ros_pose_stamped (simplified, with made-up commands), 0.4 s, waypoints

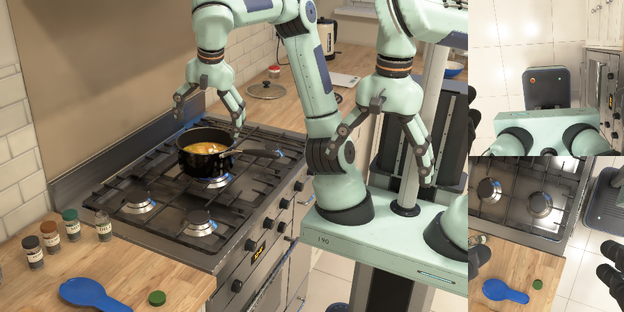R 364 -450 403, -15 -16 -98, -22 97 -12, 126, tips 0 -76 177, 15 73 178, -15 73 178. L 450 -16 453, 0 0 -100, 0 -100 0, 152, tips 0 92 177, 15 -91 178, -15 -91 178. Camera 1282 134 911, -76 -42 -49, -49 87 0
right_pose: {position: {x: 0.3638, y: -0.4498, z: 0.4035}, orientation: {x: 0.104, y: -0.989, z: 0.071, w: 0.082}}
right_gripper: {position: 0.1257}
right_thumb: {thumb_x: 0.0000, thumb_y: -0.0756, thumb_z: 0.1770}
right_index: {index_x: 0.0152, index_y: 0.0726, index_z: 0.1785}
right_middle: {middle_x: -0.0152, middle_y: 0.0726, middle_z: 0.1785}
left_pose: {position: {x: 0.4500, y: -0.0160, z: 0.4532}, orientation: {x: -1.000, y: 0.000, z: 0.000, w: 0.000}}
left_gripper: {position: 0.1523}
left_thumb: {thumb_x: 0.0000, thumb_y: 0.0921, thumb_z: 0.1766}
left_index: {index_x: 0.0152, index_y: -0.0906, index_z: 0.1780}
left_middle: {middle_x: -0.0152, middle_y: -0.0906, middle_z: 0.1780}

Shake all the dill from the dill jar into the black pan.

right_pose: {position: {x: 0.4033, y: -0.4996, z: 0.3234}, orientation: {x: 0.243, y: -0.936, z: 0.172, w: 0.188}}
right_gripper: {position: 0.0992}
right_thumb: {thumb_x: 0.0000, thumb_y: -0.0640, thumb_z: 0.1765}
right_index: {index_x: 0.0152, index_y: 0.0555, index_z: 0.1779}
right_middle: {middle_x: -0.0152, middle_y: 0.0555, middle_z: 0.1779}
left_pose: {position: {x: 0.4499, y: -0.0159, z: 0.4533}, orientation: {x: -1.000, y: 0.000, z: 0.000, w: 0.000}}
